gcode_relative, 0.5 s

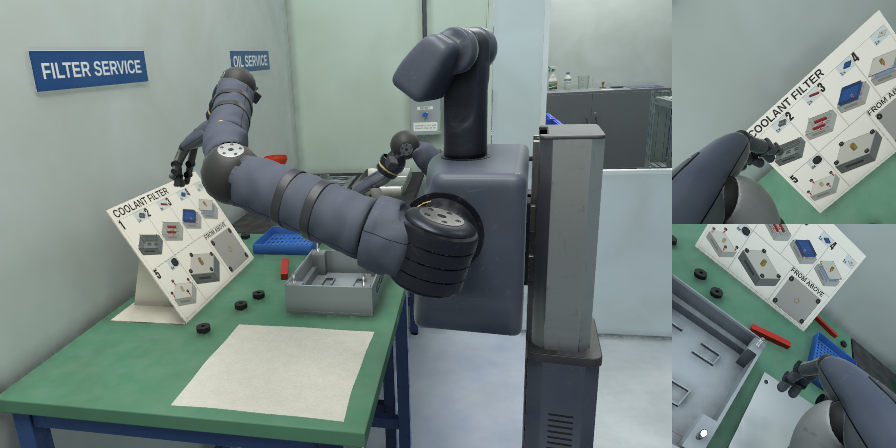R 347 -406 984, -1 0 -100, 100 8 -1, 63, tips 15 7 124, 24 84 126, 6 87 125, -10 40 66, -21 39 60. L 605 -85 1163, 0 0 -100, -100 0 0, 96, tips 15 12 123, 21 -106 124, 4 -106 125, -13 -107 122, -28 -104 102. Base. Camera -55 943 1396, 33 -90 -28, -94 -32 -6

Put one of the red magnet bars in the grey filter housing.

T1 G91 G1 X66.8 Y17.5 Z-6.1 A0.0 B-0.2 C4.2 S34.4
T1 M100 (thumb) 0.0 7.9 0.1
T1 M100 (index) 0.4 -10.5 0.2
T1 M100 (middle) 0.0 -12.4 0.1
